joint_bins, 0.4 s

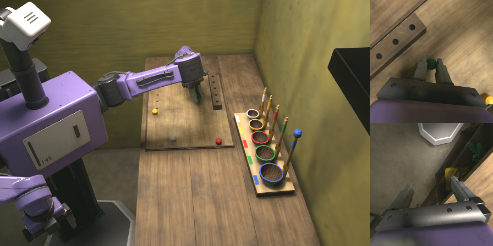R joints 158 40 38 133 -30 -76 81, 354 -160 182, 0 0 -100, 0 100 0, 94. L joints 115 45 -84 104 122 -100 62, 95 667 48, 41 0 -91, -1 -100 0, 25. Torso joints 694. Base. Camera 930 -194 1058, -52 49 -70, 68 73 0

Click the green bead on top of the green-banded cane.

128 128 128 128 128 128 128 255 138 74 117 137 121 122 178 3 128 128 128 128
